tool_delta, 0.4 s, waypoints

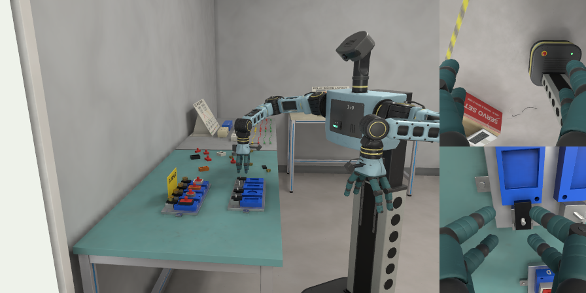R 102 538 1621, -1 100 -1, -20 -1 -98, 35, tips 19 -26 131, 19 26 131, -19 26 131, -19 -25 130. L 434 422 955, 0 100 0, -37 0 93, 112, tips 19 66 131, 19 -66 131, -19 -66 131, -19 66 131. Base. Camera 621, -1 25 97, 100 3 0

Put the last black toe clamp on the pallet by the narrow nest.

R531397472501500556499t500500500i500500500m500500500r500500500 L500500500500500500500 B500500500
